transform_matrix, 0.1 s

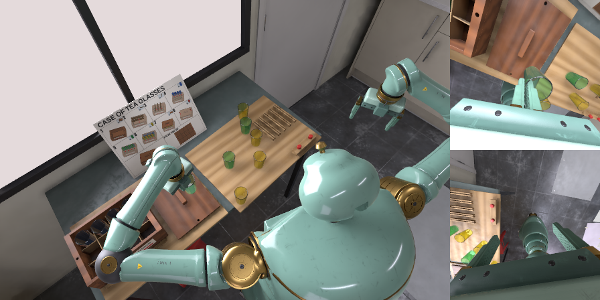R 341 -361 317, 1 1 -100, -74 -67 -1, 110. L 398 323 214, 4 -6 -100, 56 -83 7, 5. Base. Camera -18 280 1066, 50 -15 -85, -35 -93 -5
right matrix: 0.672 -0.740 0.009 0.341 -0.740 -0.672 0.006 -0.361 0.002 -0.011 -1.000 0.317; gripper: 0.110
left matrix: 0.831 0.555 0.042 0.398 0.557 -0.828 -0.060 0.323 0.001 0.074 -0.997 0.214; gripper: 0.005
base: 0.000 0.000 0.000

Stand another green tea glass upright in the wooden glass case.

right matrix: 0.672 -0.740 0.009 0.341 -0.740 -0.672 0.005 -0.361 0.003 -0.010 -1.000 0.317
left matrix: 0.830 0.557 0.039 0.391 0.558 -0.828 -0.054 0.376 0.002 0.067 -0.998 0.213; gripper: 0.000
